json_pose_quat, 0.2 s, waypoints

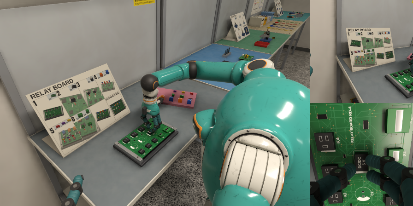R 413 -60 63, -1 -1 -100, -98 20 0, 12, tips 0 -15 146, 12 13 147, -12 14 147. L 349 479 326, 76 -64 -7, -64 -77 6, 126, tips 0 75 145, 12 -74 147, -12 -74 147. Base. Camera 61 555 664, 40 -74 -55, -88 -47 -1
{"right": {"position": [0.413, -0.060, 0.063], "rotation": [0.005, 0.633, -0.774, 0.001], "gripper": 0.012, "thumb": [0.000, -0.015, 0.146], "index": [0.012, 0.013, 0.147], "middle": [-0.012, 0.014, 0.147]}, "left": {"position": [0.349, 0.479, 0.326], "rotation": [0.251, 0.694, -0.232, 0.634], "gripper": 0.126, "thumb": [0.000, 0.075, 0.145], "index": [0.012, -0.074, 0.147], "middle": [-0.012, -0.074, 0.147]}, "base": [0.000, 0.000, 0.000]}

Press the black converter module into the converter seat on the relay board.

{"right": {"rotation": [0.006, 0.632, -0.775, -0.001], "gripper": 0.002, "thumb": [0.000, -0.011, 0.146], "index": [0.012, 0.007, 0.147], "middle": [-0.012, 0.008, 0.147]}, "left": {"rotation": [0.252, 0.695, -0.229, 0.634]}, "base": [0.000, 0.000, -0.001]}
